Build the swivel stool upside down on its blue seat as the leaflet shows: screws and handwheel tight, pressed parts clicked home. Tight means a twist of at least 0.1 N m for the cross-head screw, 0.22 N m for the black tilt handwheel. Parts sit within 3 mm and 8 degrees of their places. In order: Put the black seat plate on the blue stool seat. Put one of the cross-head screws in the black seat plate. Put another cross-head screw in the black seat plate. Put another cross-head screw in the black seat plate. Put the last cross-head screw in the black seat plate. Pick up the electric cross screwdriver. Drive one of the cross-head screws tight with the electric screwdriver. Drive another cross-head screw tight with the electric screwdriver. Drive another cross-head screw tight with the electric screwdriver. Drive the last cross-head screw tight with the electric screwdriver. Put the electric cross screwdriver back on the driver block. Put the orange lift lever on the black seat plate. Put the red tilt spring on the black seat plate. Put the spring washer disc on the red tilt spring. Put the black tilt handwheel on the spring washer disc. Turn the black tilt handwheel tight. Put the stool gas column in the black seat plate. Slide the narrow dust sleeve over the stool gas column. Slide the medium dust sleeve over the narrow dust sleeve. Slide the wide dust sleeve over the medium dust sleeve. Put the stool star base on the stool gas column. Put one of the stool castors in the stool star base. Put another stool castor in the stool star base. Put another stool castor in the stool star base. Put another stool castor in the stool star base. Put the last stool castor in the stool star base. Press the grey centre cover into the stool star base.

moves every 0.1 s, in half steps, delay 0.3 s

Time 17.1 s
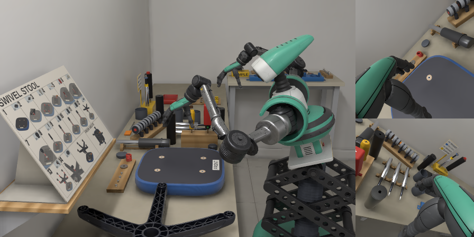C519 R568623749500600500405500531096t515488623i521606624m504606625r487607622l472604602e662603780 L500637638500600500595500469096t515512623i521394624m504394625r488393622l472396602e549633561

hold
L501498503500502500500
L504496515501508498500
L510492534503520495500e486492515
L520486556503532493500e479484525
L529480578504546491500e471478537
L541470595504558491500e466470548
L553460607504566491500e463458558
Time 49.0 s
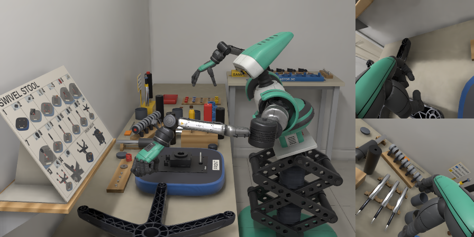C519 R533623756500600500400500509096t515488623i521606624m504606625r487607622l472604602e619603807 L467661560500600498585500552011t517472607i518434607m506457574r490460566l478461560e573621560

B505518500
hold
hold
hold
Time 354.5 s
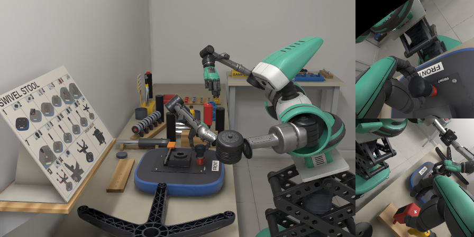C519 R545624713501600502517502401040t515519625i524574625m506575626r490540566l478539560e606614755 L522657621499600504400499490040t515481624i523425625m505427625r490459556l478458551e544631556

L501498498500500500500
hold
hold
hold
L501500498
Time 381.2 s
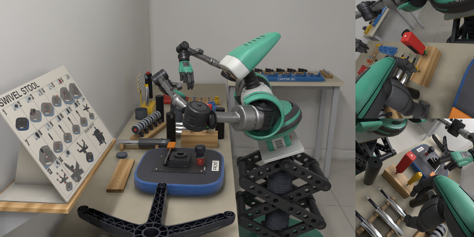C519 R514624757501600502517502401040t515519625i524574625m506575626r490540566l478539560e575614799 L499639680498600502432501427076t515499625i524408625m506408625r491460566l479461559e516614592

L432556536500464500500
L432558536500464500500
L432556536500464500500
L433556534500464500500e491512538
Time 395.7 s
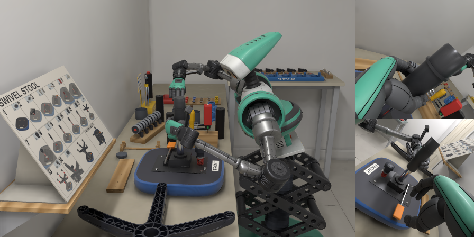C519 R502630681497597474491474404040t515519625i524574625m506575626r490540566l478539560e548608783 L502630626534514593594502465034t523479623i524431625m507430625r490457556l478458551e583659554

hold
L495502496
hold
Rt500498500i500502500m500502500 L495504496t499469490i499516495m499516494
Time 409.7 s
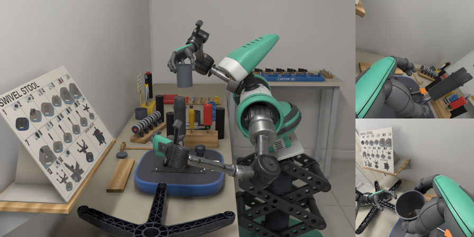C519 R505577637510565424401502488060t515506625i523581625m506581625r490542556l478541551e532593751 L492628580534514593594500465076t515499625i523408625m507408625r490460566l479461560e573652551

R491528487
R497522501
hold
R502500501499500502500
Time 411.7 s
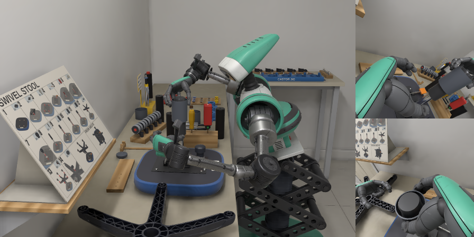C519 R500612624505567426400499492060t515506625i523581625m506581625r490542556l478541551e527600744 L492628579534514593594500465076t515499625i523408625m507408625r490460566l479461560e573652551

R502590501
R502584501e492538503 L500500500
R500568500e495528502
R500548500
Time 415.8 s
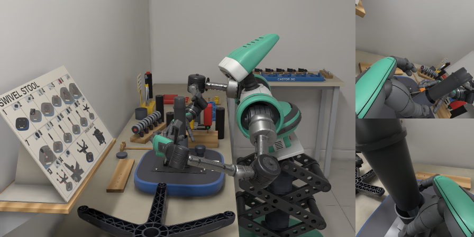C519 R500650624505567426400499492095t515490624i523599626m506602626r490540564l479539558e523619747 L492628579534514593594500465076t515499625i523408625m507408625r490460566l479461560e573652551

hold
R499496502
R499494502
R499486511
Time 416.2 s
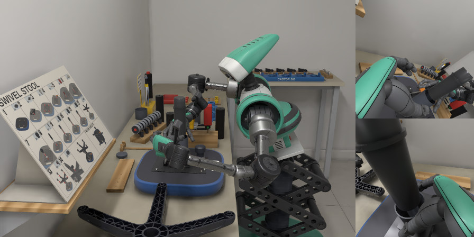C519 R500650624505567426400499492093t515492624i523598627m506602626r490540566l479539559e523619747 L492628579534514593594500465076t515499625i523408625m507408625r490460566l479461560e573652551

R500474524t500499500
R499458539
R499448553e522470551
R501456576e534476572
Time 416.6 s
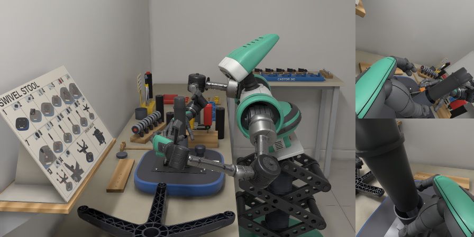C519 R500648626505567426400499492093t515492624i523598627m506602626r490540566l479539560e523619748 L492628579534514593594500465076t515499625i523408625m507408625r490460566l479461560e573652551

R505470596501498498500e547490591
R506484607500498496500e560504602
R507490610498498495500e571504596
R507490610500496496500
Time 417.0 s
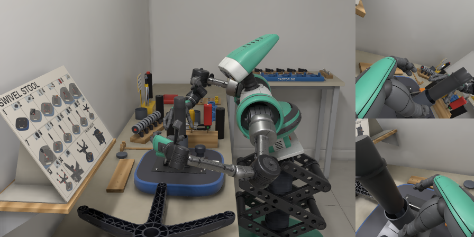C519 R500639639505567426400499492094t515491624i523598627m506602626r490540566l479539560e528614759 L492628579534514593594500465076t515499625i523408625m507408625r490460566l479461560e573652551

R510492609501496494500
R509492611501496494500
R507492610501496494500
R507492610501496494500
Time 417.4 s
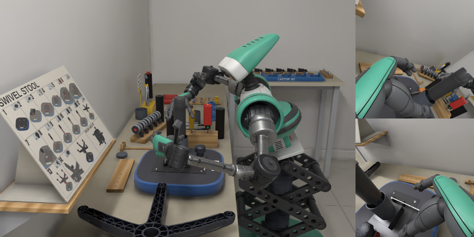C519 R502636663508567426400502490094t515491624i523598627m506602626r490540566l479539560e542615780 L492628579534514593594500465076t515499625i523408625m507408625r490460566l479461560e573652551

R509494611498498495500
R511498612498498495500
R512502610501496494500
R512506610501496494500
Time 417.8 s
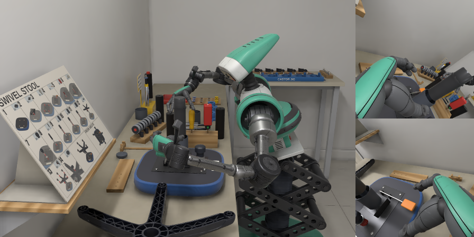C519 R503635686513566426401506488094t515491624i523598627m506602626r490540566l479539560e562619795 L492628579534514593594500465076t515499625i523408625m507408625r490460566l479461560e573652551

R512510610
R515516612501502498500
R519518609500510500500
R521522608501516503500e594512494
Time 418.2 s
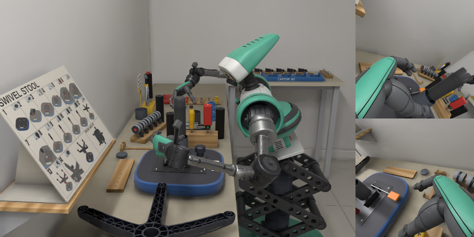C519 R506635709516565426401509487094t515491624i523598627m506602626r490540566l479539560e583623801 L492628579534514593594500465076t515499625i523408625m507408625r490460566l479461560e573652551

R523526604501516503500
R524530602501516503500
R524536602501516503500
R525538601501516503500
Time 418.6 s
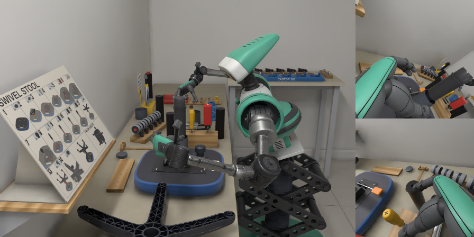C519 R509639732509565425400508495094t515491624i523598627m506602626r490540566l479539560e604625801 L492628579534514593594500465076t515499625i523408625m507408625r490460566l479461560e573652551

R526540599501516503500
R526540599501516503500e551514476
R526540599501516503500e542516478
R526540599501516503500e534514481
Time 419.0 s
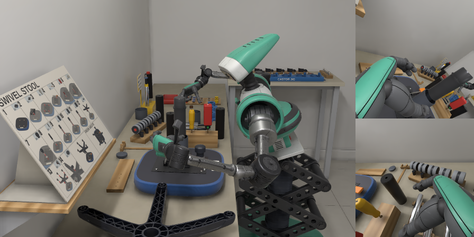C519 R514647754498565424400506507094t515491624i523598627m506602626r490540566l479539560e621627797 L492628579534514593594500465076t515499625i523408625m507408625r490460566l479461560e573652551

R526540599501516503500e530510483
R526540599500516504500e522512486
R527540597500516504500e517514488
R524538589501516503500
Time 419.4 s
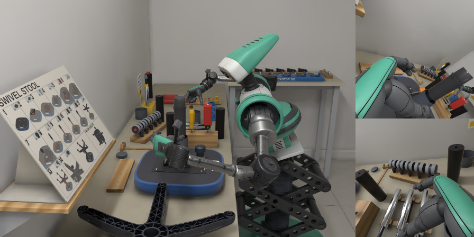C519 R519656776487565425402503520094t515491624i523598627m506602626r490540566l479539560e630630792 L492628579534514593594500465076t515499625i523408625m507408625r490460566l479461560e573652551

R519530580501514503500
R517524561502510501500
R511516541502508501500
R506508520
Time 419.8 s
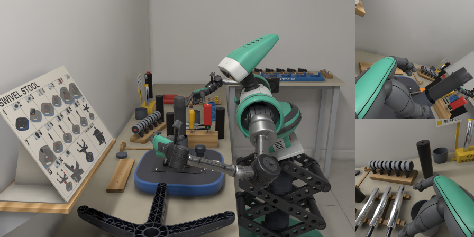C519 R523664796476564427405500531094t515491624i523598627m506602626r490540566l479539560e634633789 L492628580534514593594500465076t515499625i523408625m507408625r490460566l479461560e573652551

hold
R500500500
hold
Rt500502501m500499500
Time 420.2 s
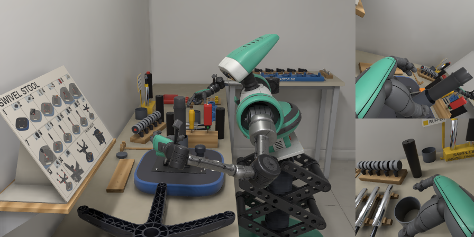C519 R525667804472564428406499535094t515491624i523598627m506602626r490540566l479539560e634634789 L492628580534514593594500465076t515499625i523408625m507408625r490460566l479461560e573652551

R495510493t500505501i501501499m500496500
R490524484i501501499
R487536481t500504500i500502499m500496500
R487538481i500504498
R490536484i500504498
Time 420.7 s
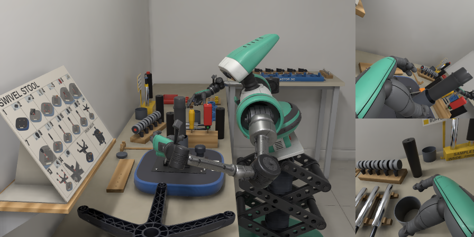C519 R524669803473564429406499535089t515494625i523596627m506600626r490540566l479539560e634634789 L492628579534514593594500465076t515499625i523408625m507408625r490460566l479461560e573652551

R496530489t500496500i500508498
R500518496t500501501i500506499m500497500r500500499l500500499
R500506500t500500499m500500499r500500501l501500500
Ri500499499
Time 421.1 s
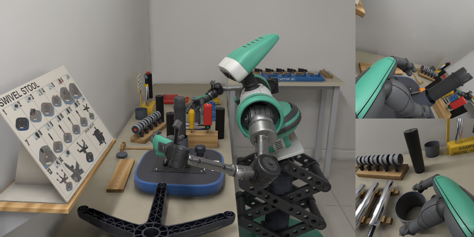C519 R522676799473564428406499535084t515497625i523595627m506597626r490540566l479539560e633634790 L492628580534514593594500465076t515499625i523408625m507408625r490460566l479461560e573652551

Ri500497499m500502500r500500501
Rt500499500i500501500m500498501
R501502498t500501500i501500500
R501504498t500505500i501495500m500495500
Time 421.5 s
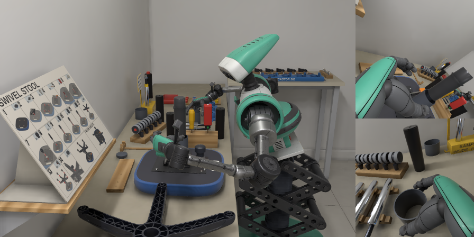C519 R522678799472564428406499535086t515497625i523599626m506597625r490540566l479539560e632635790 L492628580534514593594500465076t515499625i523408625m507408625r490460566l479461560e573652551

Rt500504500i500496500m500496500
Rt500504500i500497500m500496500
Rt500505500i500497500m500495500
Rm500495500
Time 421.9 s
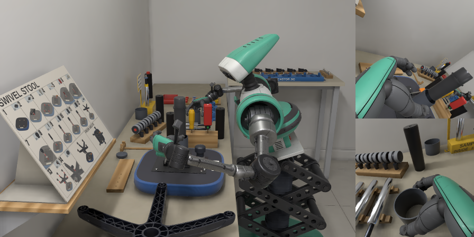C519 R522679798473564428406499535080t515500625i524596626m506594626r490540566l479539560e633635790 L492628579534514593594500465076t515499625i523408625m507408625r490460566l479461560e573652551

Rt500504500m500495500
Rt500499500i500497500m500499500
Ri500497500
Ri500497500m500501500
Ri500497500
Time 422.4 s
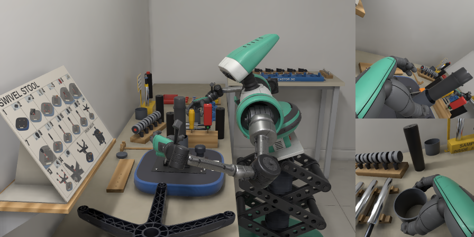C519 R522679798472564428406499535071t515504624i524592626m506588626r490540566l479539560e633635790 L492628579534514593594500465076t515499625i523408625m507408625r490460566l479461560e573652551

Ri500497500
Ri500497500
Ri500501500
Rt500506501i500499500m500497500r500500499l500500499
Rt500512500i500497500m500495499r500500497l500500497
Rt500514500i499494500m500493499
Rr500500497
R500492500t500512500i499493500m500493499r500500497l501500497
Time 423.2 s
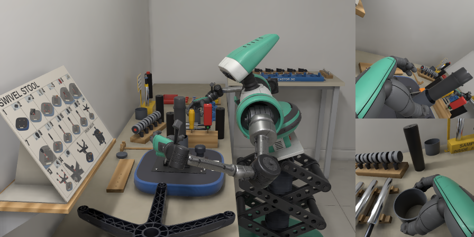C519 R522679798472564428406499535069t515504625i524588626m506588626r490540566l479539559e633635790 L492628579534514593594500465076t515499625i523408625m507408625r490460566l479461560e573652551

R500478500r500500497
R495460496498496499500r500500497
R485444489498494499500r500500497l500500498
R469430476499488502500
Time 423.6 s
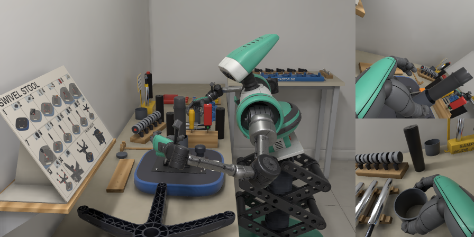C519 R522677798472564428406499535067t515506625i523588626m506588625r490540562l479539556e633635790 L492628580534514593594500465076t515499625i523408625m507408625r490460566l479461560e573652551

R456422463497482505500r500501497l500501498
R446420454495478506500
R443420453495476506500
R443418453497476505500r499501499l500501499
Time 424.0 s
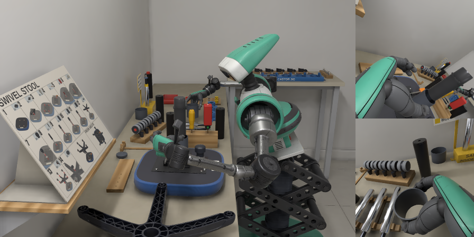C519 R518665795477564426404499529067t515505625i523587626m506587625r491540559l479539553e630632792 L492628580534514593594500465076t515499625i523408625m507408625r490460566l479461560e573652551

R443418453497476505500
R445420449495476506500
R446422445495478506500r500501499l500501499
R451424441495478506500
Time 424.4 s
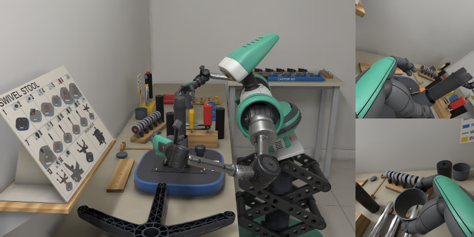C519 R506647784488561422401496512067t515505625i523587626m506587625r490541557l479541552e618630797 L492628580534514593594500465076t515499625i523408625m507408625r490460566l479461560e573652551

R454426434495476506500
R459430429498478504500
R461432424500482500500
R466436417500486500500
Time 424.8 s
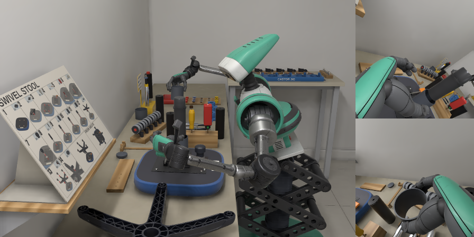C519 R496631772500558419401492494067t515505625i523587626m506587625r490542556l478542551e602627801 L492628580534514593594500465076t515499625i523408625m507408625r490460566l479461560e573652551

R473440414501488498500e443474495
R476442411501488498500e444470491
R481446406501488498500e445470489
R483452405502488496500e444472487
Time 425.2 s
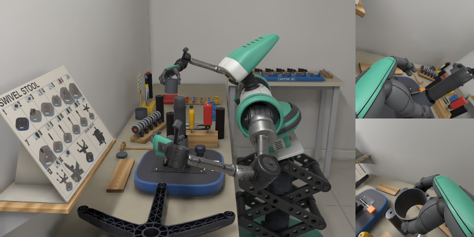C519 R488617755511558419402491481067t515505625i523587626m506587625r490542556l478542551e587622801 L492628580534514593594500465076t515499625i523408625m507408625r490460566l479461560e573652551

R483452405502488496500e443468479
R484450404501490498500e443464475 Le501496498
R485450402501490498500e441462470 Le498506499
R485452402501488498500e439466464
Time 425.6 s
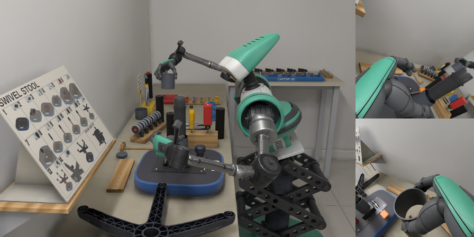C519 R485606735520559422404494472067t515505625i523587626m506587625r490542556l478542551e574616799 L492628580534514593594500465076t515499625i523408625m507408625r490460566l479461560e573652551

R487452403501488498500e442460459
R492454401501488498500
R497460401501488498500
R500464398501488498500
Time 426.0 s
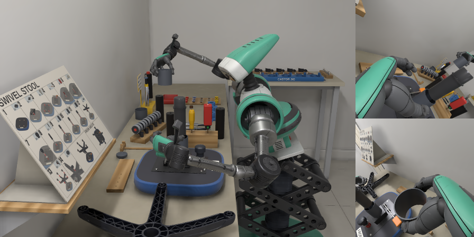C519 R482596714528560425407497463067t515505625i523587626m506587625r490542556l478542551e561608792 L492628579534514593594500465076t515499625i523408625m507408625r490460566l479461560e573652551

R503468397501488498500
R510472396501488498500
R515476394502488501500
R522480395502488501500
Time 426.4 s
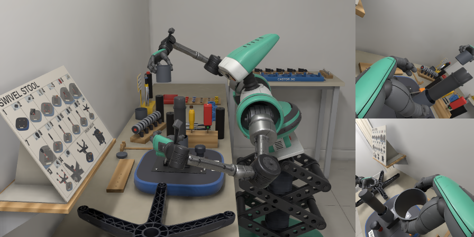C519 R481587693536560428411499455067t515505625i523587626m506587625r490542556l478542551e549600781 L492628580534514593594500465076t515499625i523408625m507408625r490460566l479461560e573652551

R525484397502486501500
R528488396501486503500
R530490397501488503500
R531492397500488500500
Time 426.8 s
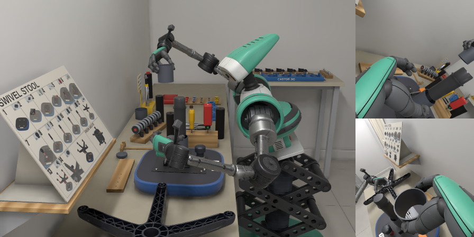C519 R485583671543561433416500446067t515505625i523587626m506587625r490542556l478542551e540595769 L492628579534514593594500465076t515499625i523408625m507408625r490460566l479461560e573652551

R532490396500488500500
R531492397502488501500
R531492397502488501500
R528498409502488501500
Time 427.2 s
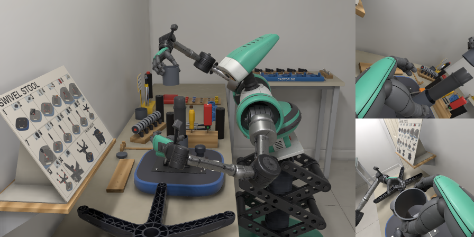C519 R492581648549562439422500438067t515505625i523587626m506587625r490542556l478542551e534592755 L492628580534514593594500465076t515499625i523408625m507408625r490460566l479461560e573652551

R524508427500490500500
R514520456
R506528483e497504501
R501522498499500502500
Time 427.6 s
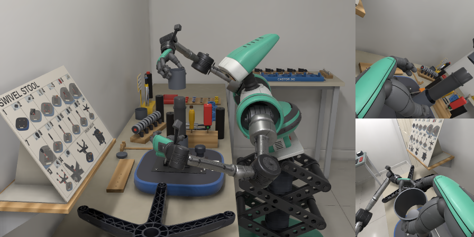C519 R498580628554564445428501431067t515505625i523587626m506587625r490542556l478542551e530590737 L492628579534514593594500465076t515499625i523408625m507408625r490460566l479461560e573652551

R501508503
hold
hold
R500502500
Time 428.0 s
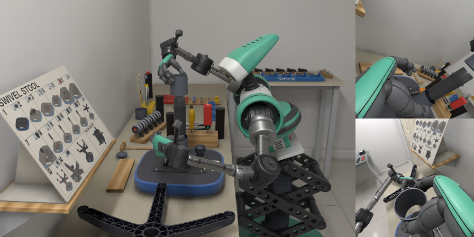C519 R500585624554564445429500430067t515505625i523587626m506587625r490542556l478542551e529591735 L492628580534514593594500465076t515499625i523408625m507408625r490460566l479461560e573652551

R503514499502500501500
R505526498504500502500
R503538499
R502548501
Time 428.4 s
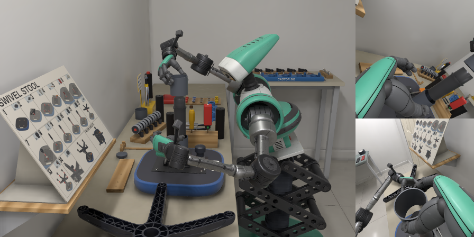C519 R500586624554564445429500430067t515505625i523587626m506587625r490542556l478542551e529591735 L492628579534514593594500465076t515499625i523408625m507408625r490460566l479461560e573652551

R502554501
R500552500
R500558500e494520517
R502566501e495520520
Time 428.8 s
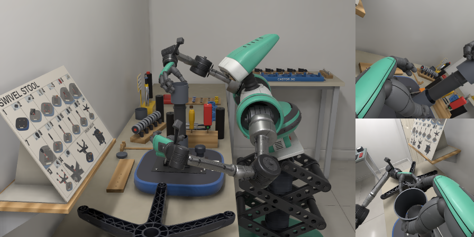C519 R501595624554565446429500430067t515505625i523587626m506587625r490542556l478542551e528594737 L492628579534514593594500465076t515499625i523408625m507408625r490460566l479461560e573652551

R502576501e493528519
R500582500e490534515
R500584500e492534516
R500574500
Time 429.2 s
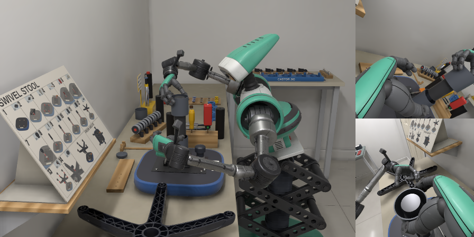C519 R500608624554565446429500430067t515505625i523587626m506587625r490542556l478542551e527599741 L492628579534514593594500465076t515499625i523408625m507408625r490460566l479461560e573652551

R502556501
R502536501
R502518501
R500506500
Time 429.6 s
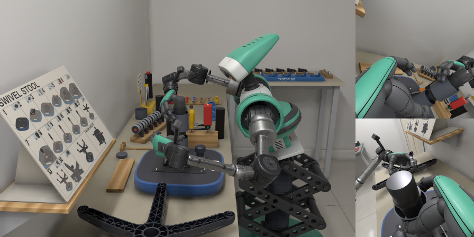C519 R500625624554565446429501430067t515505625i523587626m506587625r490542556l478542551e525606744 L492628579534514593594500465076t515499625i523408625m507408625r490460566l479461560e573652551

hold
hold
hold
R501500498502500501500
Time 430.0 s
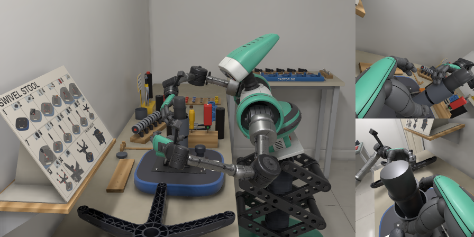C519 R500629624554565446429500430067t515505625i523587626m506587625r490542556l478542551e524608745 L492628579534514593594500465076t515499625i523408625m507408625r490460566l479461560e573652551

R501502494506500501500
R501504494506500501500
R501504494506500501500t502512500i500494500m499494500r500501499
R500506496
R501508498
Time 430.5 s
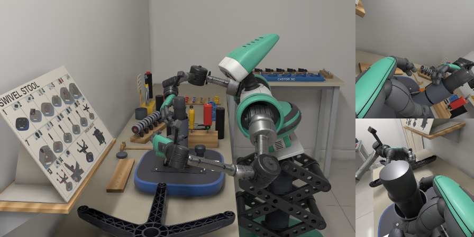C519 R500629623554566448429502430067t515505625i523587626m506587625r490542556l478542551e524607744 L492628580534514593594500465076t515499625i523408625m507408625r490460566l479461560e573652551

R502508501
R503504504
R504502506t499512500
R503502508
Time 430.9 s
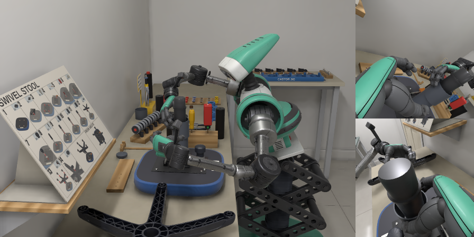C519 R500631622553568449429503430067t516505625i524587626m505587625r490543556l478542551e524607742 L492628579534514593594500465076t515499625i523408625m507408625r490460566l479461560e573652551

R499502506
R497500505498500499500
R496500503
R497500501497500501500
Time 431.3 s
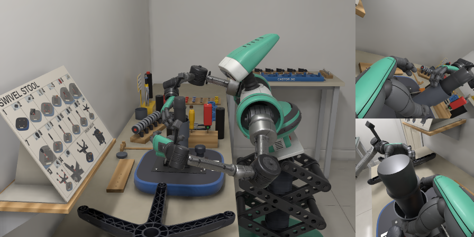C519 R501632624553568449429503430067t515505625i524587626m505587625r490543555l478542551e524607744 L492628579534514593594500465076t515499625i523408625m507408625r490460566l479461560e573652551

R498504499496500500500
R500506500
R502508501497500501500
R502508501497500501500
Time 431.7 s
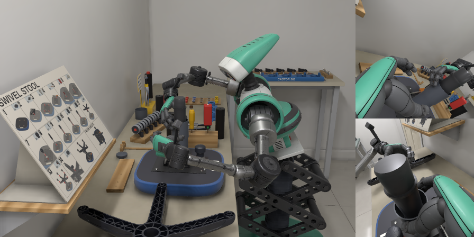C519 R500632624553567448429502430067t515505625i524587626m505587626r490543555l478542551e524608744 L492628579534514593594500465076t515499625i523408625m507408625r490460566l479461560e573652551

R504510502497500501500
R504510502497500501500e500502504
R502506501e501498503
hold
